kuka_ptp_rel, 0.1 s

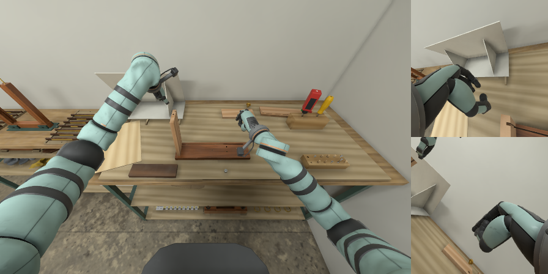R joints 27 31 -24 119 7 -53 56, 559 -130 223, 74 20 -64, 62 17 77, 0, tips 17 37 67, 14 40 105, 5 37 62. L joints 66 29 -24 80 69 -123 118, 638 170 251, 11 -29 -95, -78 -62 10, 9, tips 15 -24 90, 15 -55 92, 5 -36 63. Torso joints 296. Base. Head 0 42. Camera 115 0 586, 69 0 -72, 0 -100 0

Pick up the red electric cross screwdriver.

L: PTP_REL {A1 3.23, A2 -1.76, A3 -1.52, A4 -5.15, A5 -0.76, A6 -2.50, A7 0.92}
L: GRIP(9.2)
